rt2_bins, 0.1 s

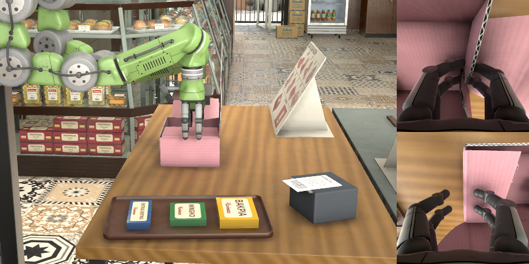R 529 -111 106, 1 0 -100, -3 100 0, 44, tips 18 -32 146, 18 28 146, -18 30 146, -18 -31 147. L 518 123 25, 1 0 -100, 0 100 0, 0, tips 19 12 148, 18 -2 139, -18 -6 139, -18 7 139. Base. Camera 651 -1790 571, -6 96 -27, 100 6 0

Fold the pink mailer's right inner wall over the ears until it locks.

0 128 128 128 128 128 128 137 128 128 128 128 129 128 128 129 128 128 128 128 128 128 128 128 128 128 255 128 128 128 128 128 128 128 128 128 128 128 128 128 128 128
